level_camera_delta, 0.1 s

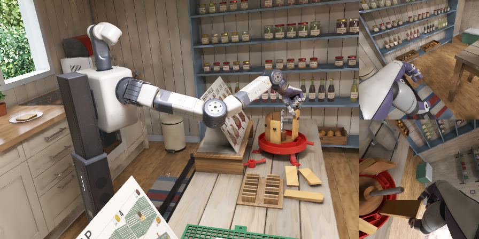R 489 509 1374, 32 91 -28, 66 0 75, 27, tips 15 18 125, 15 75 126, 6 44 68, -10 41 60, -21 40 55. L -234 532 1998, 46 86 -21, -60 12 -79, 53, tips 15 -13 124, 24 -81 126, 7 -81 125, -10 -40 66, -21 -39 60. Base. Camera 744, -4 34 94, 99 11 0

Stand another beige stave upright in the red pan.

R500500500500500500485t500505499i501495499m500500500r500500500l500500500 L500500500500500500501t499500500i500500500m500500500r500500499l500500500 B500500500
